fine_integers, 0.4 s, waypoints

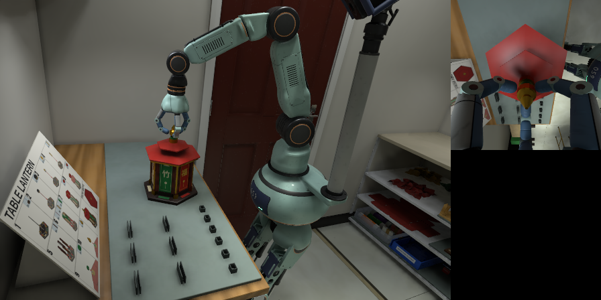R 429 -100 244, 1 0 -100, -85 53 -1, 34, tips 0 -24 133, 22 12 133, -21 12 132. Base. Camera 664 823 626, -40 -82 -40, -92 38 13
42944,-9975,24375,-15161,27410,-32,3356,0,-2443,13291,2198,1228,13285,-2149,1226,13249,0,0,0

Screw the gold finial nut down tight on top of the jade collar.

42928,-10007,24373,-15127,27428,-32,2544,0,-2253,13220,1974,1148,13226,-1463,877,13254,1,-20,0
